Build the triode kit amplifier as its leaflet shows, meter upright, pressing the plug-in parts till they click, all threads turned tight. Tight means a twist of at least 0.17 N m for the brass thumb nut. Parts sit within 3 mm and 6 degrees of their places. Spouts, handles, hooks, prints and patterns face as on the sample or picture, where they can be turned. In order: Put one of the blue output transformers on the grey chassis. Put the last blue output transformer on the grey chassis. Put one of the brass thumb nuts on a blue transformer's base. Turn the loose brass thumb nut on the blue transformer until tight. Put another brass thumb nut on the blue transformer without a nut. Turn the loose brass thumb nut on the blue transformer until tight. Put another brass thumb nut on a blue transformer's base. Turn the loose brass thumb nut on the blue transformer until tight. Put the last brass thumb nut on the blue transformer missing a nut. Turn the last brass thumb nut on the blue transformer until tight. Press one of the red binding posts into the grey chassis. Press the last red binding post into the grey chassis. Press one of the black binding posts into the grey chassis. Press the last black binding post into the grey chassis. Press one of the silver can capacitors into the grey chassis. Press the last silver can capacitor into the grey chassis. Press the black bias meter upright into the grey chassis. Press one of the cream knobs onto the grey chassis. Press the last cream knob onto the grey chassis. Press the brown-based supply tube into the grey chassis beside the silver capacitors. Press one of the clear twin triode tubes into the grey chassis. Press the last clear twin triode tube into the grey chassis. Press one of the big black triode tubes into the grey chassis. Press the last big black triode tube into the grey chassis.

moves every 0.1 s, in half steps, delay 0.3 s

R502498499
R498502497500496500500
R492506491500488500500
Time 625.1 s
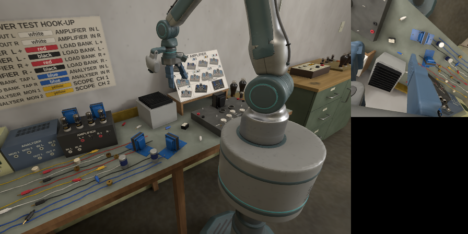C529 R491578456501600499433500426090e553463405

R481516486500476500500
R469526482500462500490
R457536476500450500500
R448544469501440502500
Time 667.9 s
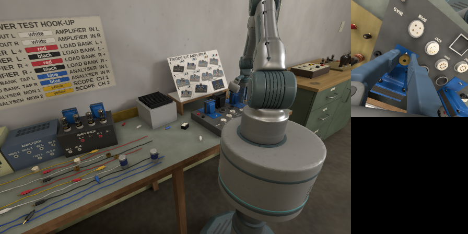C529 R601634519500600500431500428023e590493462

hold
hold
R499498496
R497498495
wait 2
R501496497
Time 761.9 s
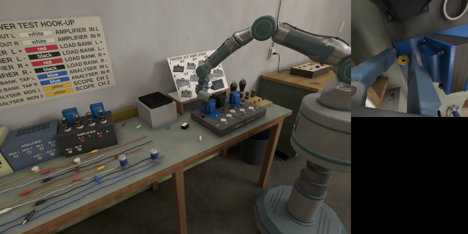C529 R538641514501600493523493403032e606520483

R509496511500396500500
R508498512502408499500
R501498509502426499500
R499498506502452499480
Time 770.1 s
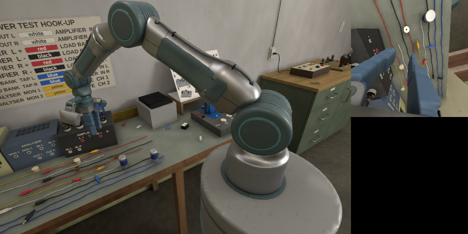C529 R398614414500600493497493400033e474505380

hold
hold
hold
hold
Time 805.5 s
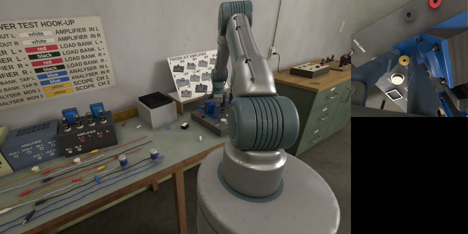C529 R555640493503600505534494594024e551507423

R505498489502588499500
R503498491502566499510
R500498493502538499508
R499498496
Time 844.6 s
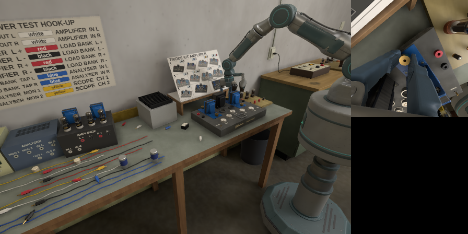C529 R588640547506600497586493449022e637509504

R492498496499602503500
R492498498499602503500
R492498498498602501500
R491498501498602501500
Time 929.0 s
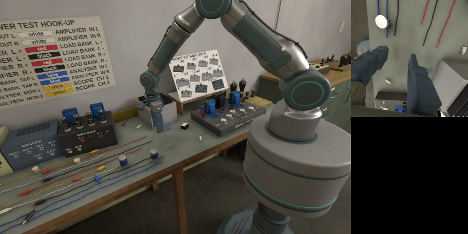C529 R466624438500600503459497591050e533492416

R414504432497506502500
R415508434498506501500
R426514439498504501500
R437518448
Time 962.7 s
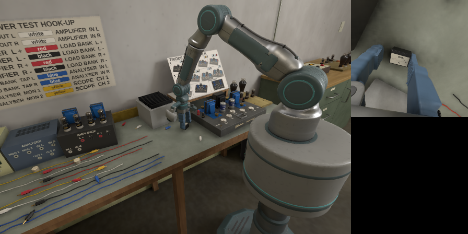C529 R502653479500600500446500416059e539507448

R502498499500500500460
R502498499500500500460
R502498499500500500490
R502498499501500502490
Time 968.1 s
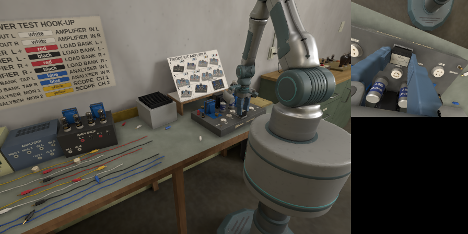C529 R587636482499600499416499446043e593481452

R501498497
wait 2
R501502497
R501506497
R501508497
R501508497
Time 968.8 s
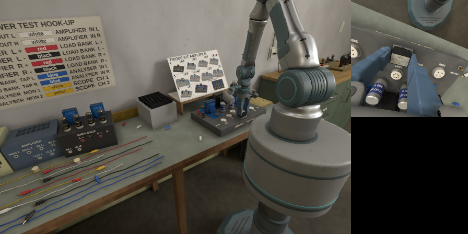C529 R587636482499600500416499446043e593482453

hold
R501500497
hold
hold
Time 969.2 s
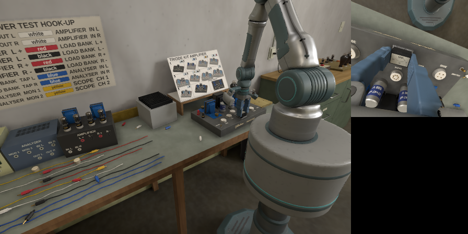C529 R587639482499600500416499446043e593483455

R501502497
R501508497
R501514497
R501524497
R501532497
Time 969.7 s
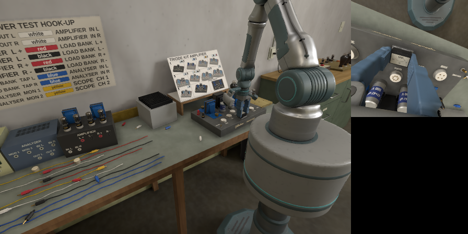C529 R587639482500600500416500446043e593484455

R501538497
hold
hold
R501520497
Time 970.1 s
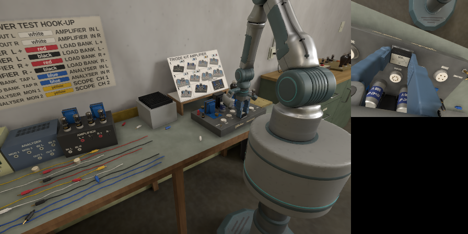C529 R587640482501600501416501446043e592484456

R501506497
R501500497
R501496497
hold
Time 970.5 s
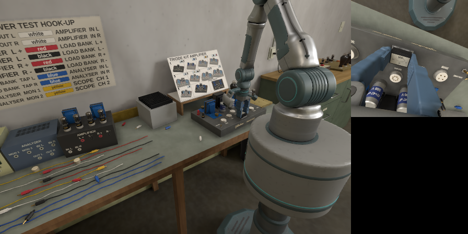C529 R587640482501600501416501446043e592484456

hold
R501494497498500501510
hold
hold
hold
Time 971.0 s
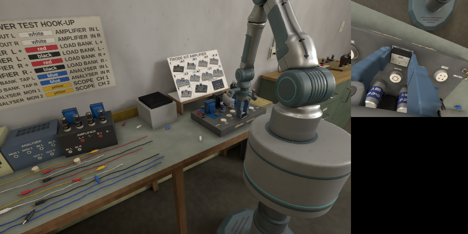C529 R587640482501600501416501446043e592484455

hold
hold
R501492497
R498484497
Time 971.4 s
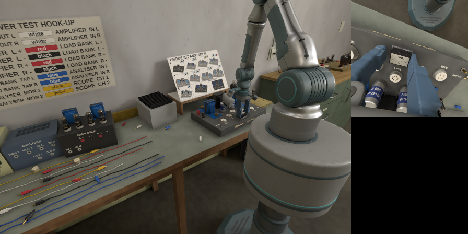C529 R587639482500600500416500446053e593484455

R498470497
R498458497
R501456497
R501464497
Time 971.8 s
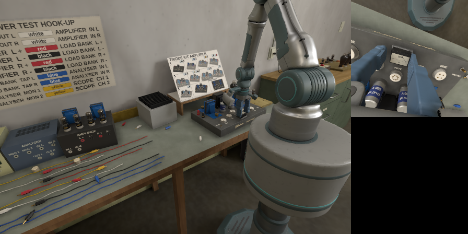C529 R587638482500600500416500446053e593483454

R501478497
hold
hold
hold
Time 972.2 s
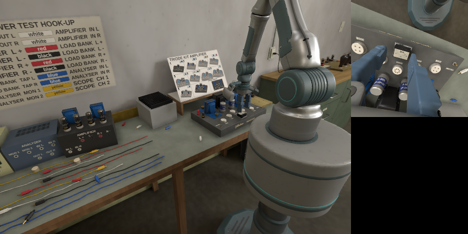C529 R587629482500600500416500446053e594477446

B501502500
B502507500
B505514500
B507522500
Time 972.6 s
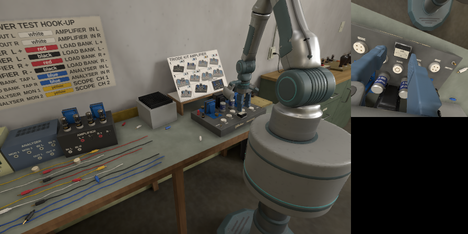C529 R587629482500600500416500446053e594477446

B510530500
B512536500
B514543500
B516549500
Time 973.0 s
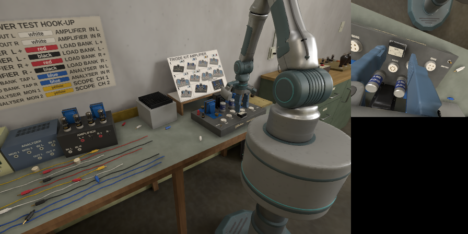C529 R582629479500600500416500446053e589477443

B518554499
B519558499
B520562500
B522565500
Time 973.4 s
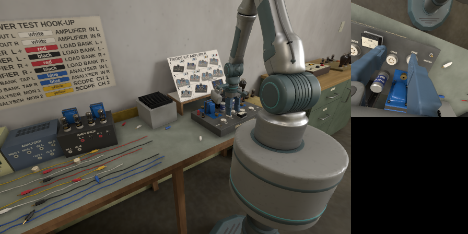C529 R563629468500600500416500446053e567477431

B523567500
B523568500
B522568500
B522568499
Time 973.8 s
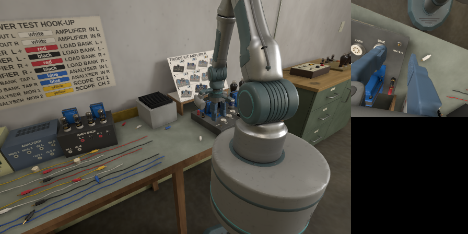C529 R542629456500600500415500447053e548477421

B522567499
B521564500
B520561500
B519557500
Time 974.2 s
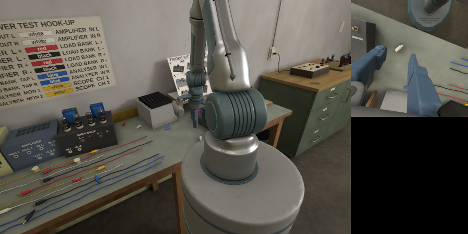C529 R515629441500600500415500447053e522477406

B518552500
B516547500
B514541499
B511535499
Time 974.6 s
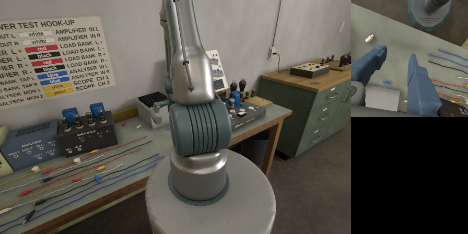C529 R490629427500600500415500447053e497477392

B509528500
B506520500
B504512500
hold
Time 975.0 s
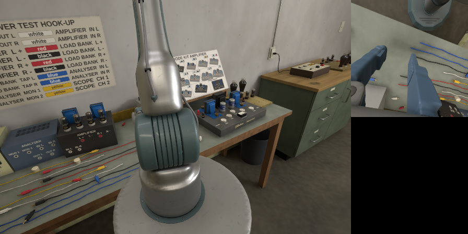C529 R474629418500600500415500447053e481477383

hold
hold
hold
hold
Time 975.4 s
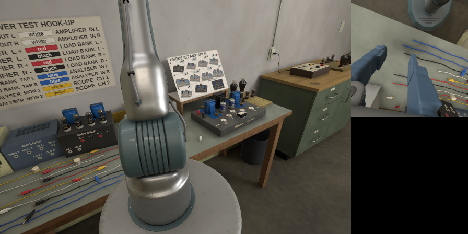C529 R468629415500600500415500447053e475477380

R493486497
R486476497
R462474497
R438478498
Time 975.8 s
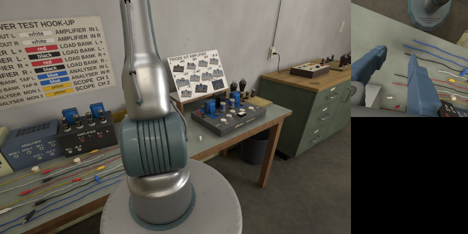C529 R468629415500600500415500447053e475477380

R413486500
R401494499500500500490
R394500496
R392504497
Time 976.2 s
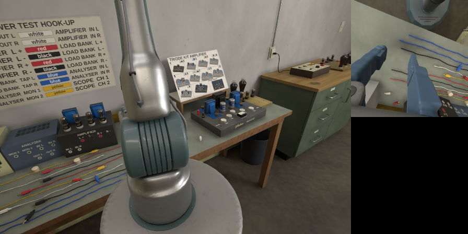C529 R461625415500600500415500447053e471474376

R392508497
R393512499
R393512499
R392512500
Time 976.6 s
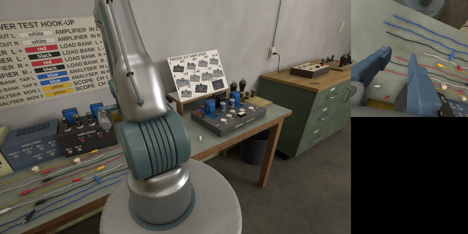C529 R439625415501600500415501447043e459477375

R392512497
R393514499
R395514498501500504500
R396514499
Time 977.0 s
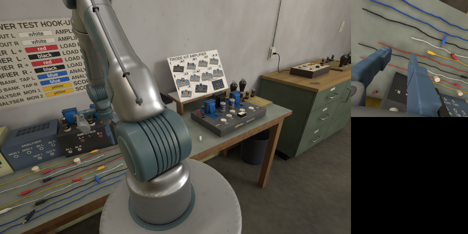C529 R413628415502600500415501447043e443484375

R396516499
R396520499
R398524498
R403526499
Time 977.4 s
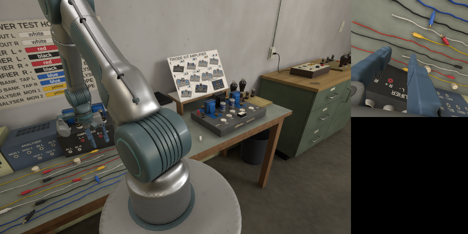C529 R393631415501600500415501447043e433490375

R418528499
R435532500
R460536501
R478538500
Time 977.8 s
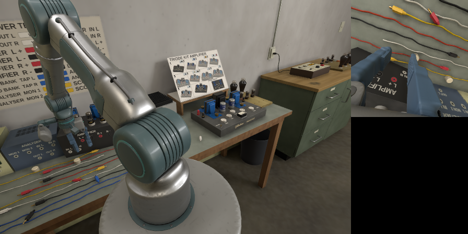C529 R371636415501600500415501447043e421501375

R493532500
R498524501
R503512501
hold
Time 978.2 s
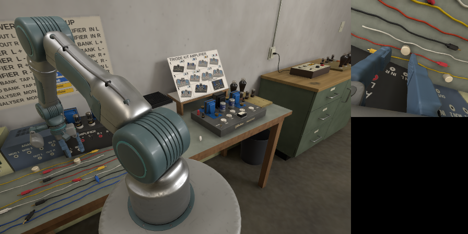C529 R361644415501600500415501447043e414510376

hold
hold
hold
hold
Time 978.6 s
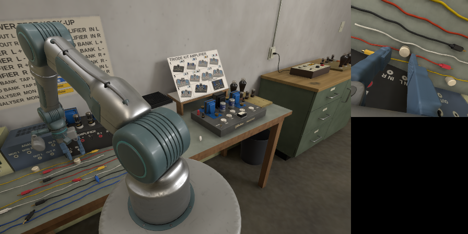C529 R360648415500600500415500447043e413513377

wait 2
R504500495
R503504491
R502512489
R502520492
R502524496
R502524499
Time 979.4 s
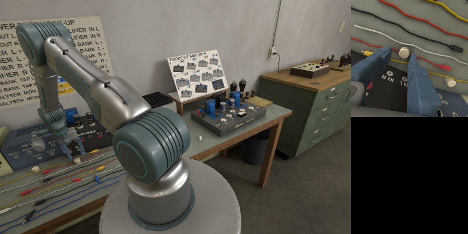C529 R361649414500600500415500447043e413513377

R504518502
R508510504
R507502503
hold
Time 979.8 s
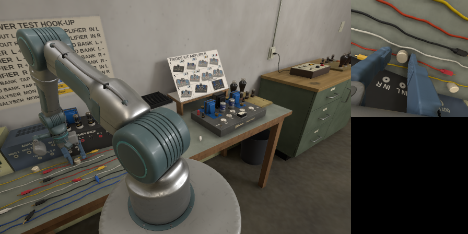C529 R361654413500600500415500447043e411516378

R502498499
R503498501500500500496
hold
R503498501500500500460
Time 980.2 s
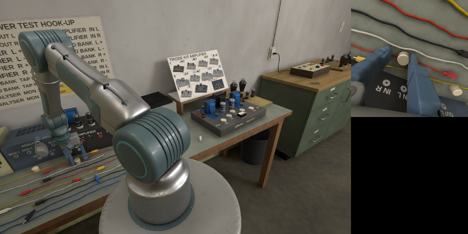C529 R361656414500600500415500447043e411517378

R502498499500500500460
R502496499500500500471
hold
hold
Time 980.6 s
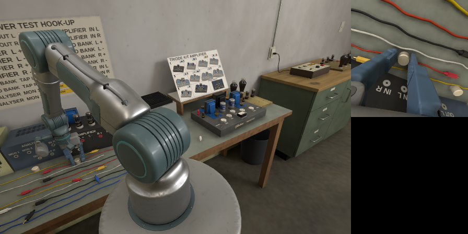C529 R362656414500600500415500447027e411517378

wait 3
R504484499
R507470500
R525456505
R550450510
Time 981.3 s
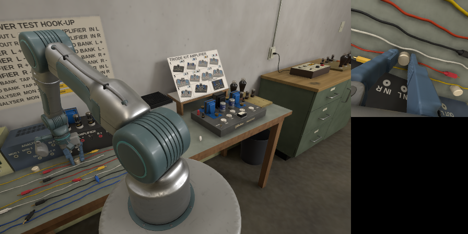C529 R362655414500600500415500447026e411517378

R576452517
R595462521
R607472523
R608476524
